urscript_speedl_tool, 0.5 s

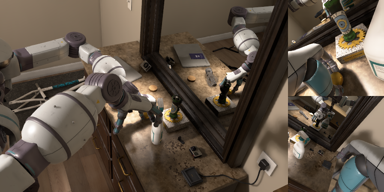R 11 728 673, 0 100 0, 93 0 38, 119, tips 21 -14 152, 30 130 154, 6 130 155. L 78 1122 1123, 2 100 3, -78 3 -63, 37, tips 22 -27 153, 30 -84 154, 5 -85 155. Base. Camera 2052, 4 66 75, 100 -5 0

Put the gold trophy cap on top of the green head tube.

speedl(in_tool([0.000, 0.000, 0.000, 0.00, 0.00, 0.00]), a=5) # right
rq_move(0) # right
set_thumb([0.000, 0.000, 0.000]) # right
set_index([0.000, 0.000, 0.000]) # right
set_middle([0.000, 0.000, 0.000]) # right
speedl(in_tool([-0.001, -0.002, -0.058, 0.00, 0.00, 0.00]), a=5) # left
rq_move(208) # left
set_thumb([0.000, -0.007, -0.001]) # left
set_index([0.000, 0.006, -0.002]) # left
set_middle([0.000, 0.003, -0.001]) # left
set_base([0.000, 0.000, 0.000])
